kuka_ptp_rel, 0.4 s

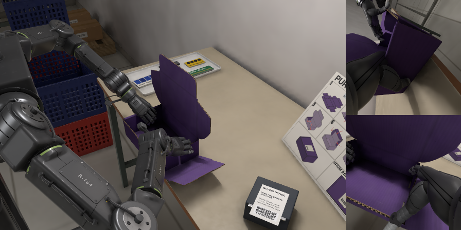R joints 40 57 -66 122 38 -49 74, 448 -115 62, -8 45 -89, 100 7 -5, 81, tips 15 -31 88, 18 110 90, 6 111 91, -11 111 88, -26 105 71. L joints 73 52 -108 110 45 -19 -9, 477 113 24, 45 -2 -89, -11 99 -7, 6, tips 12 -31 103, 17 -49 103, 4 -50 104, -10 -51 102, -23 -51 92. Torso joints 723. Base. Camera 126 -819 802, 35 72 -60, 89 -46 -3

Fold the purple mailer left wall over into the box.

R: PTP_REL {A1 0.03, A2 -0.01, A3 0.00, A4 -0.01, A5 0.05, A6 -0.02, A7 -0.02}
R: SET_thumb({thumb_x 1.3, thumb_y -0.1, thumb_z -0.2})
L: PTP_REL {A1 1.05, A2 -1.11, A3 -0.50, A4 0.27, A5 0.81, A6 -3.13, A7 -0.43}
L: GRIP(0.6)
L: SET_thumb({thumb_x -0.6, thumb_y 1.1, thumb_z 0.8})
